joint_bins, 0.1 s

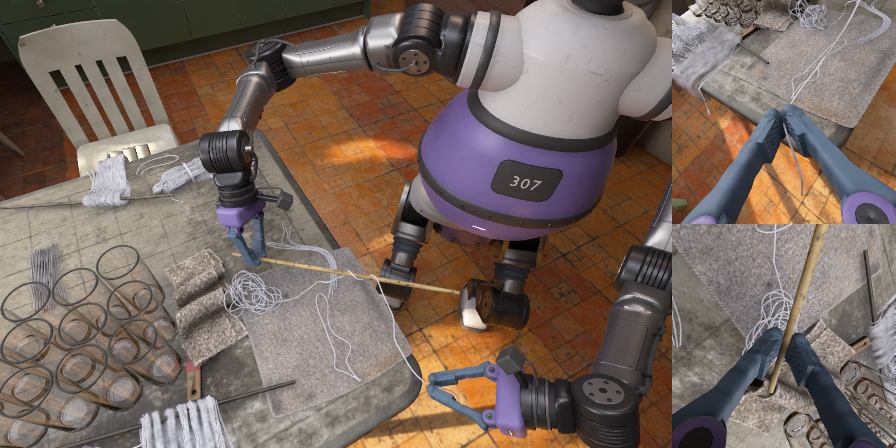R joints -17 70 18 109 -98 73 -74, 425 -470 111, 35 25 -90, 94 -13 33, 5. L joints 46 -5 -30 62 72 -74 117, 570 -107 123, -2 -87 -49, -100 3 -1, 0. Torso joints 142. Camera 757 -228 725, -59 -15 -80, -27 96 2

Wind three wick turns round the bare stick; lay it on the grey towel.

128 128 128 128 128 128 128 0 113 133 126 146 125 129 132 0 128
